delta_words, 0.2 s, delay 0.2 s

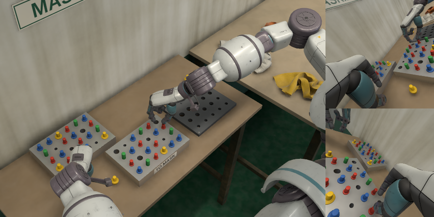R 3 1124 1024, -13 99 2, -97 -13 19, 8, tips 21 38 153, 23 80 155, 9 54 93. L -235 1086 752, -3 97 23, 13 23 -96, 11, tips 21 -36 153, 23 -80 155, 9 -54 93. Base. Camera 2031, 1 72 69, 100 -1 0

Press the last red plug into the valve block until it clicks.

R left 1 down 6 away 1 tipaway 0 open 3t501496501i500500500m500500500 L left 1 down 1 away 1 tipaway 0 open 1t500500500i500500500m500500500 B500500500
